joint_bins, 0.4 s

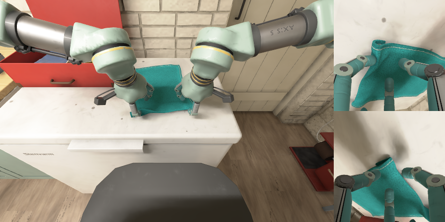R joints 118 28 -108 124 -119 85 130, 463 -81 49, 36 5 -93, -50 85 -15, 41, tips 0 -26 146, 29 17 147, -22 13 146. L joints 118 30 -108 126 -119 86 133, 460 98 49, 37 -4 -93, 44 89 14, 44, tips 0 27 147, 31 -18 149, -24 -14 146. Torso joints 217. Base. Head 0 48. Camera 104 0 401, 67 0 -75, 0 -100 0

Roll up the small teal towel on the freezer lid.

125 123 130 84 168 136 69 74 128 127 128 126 126 128 128 128 128 127 124 129 91 166 138 88 74 128 129 128 127 129 128 127 127 128 128 128 128 128 128 128
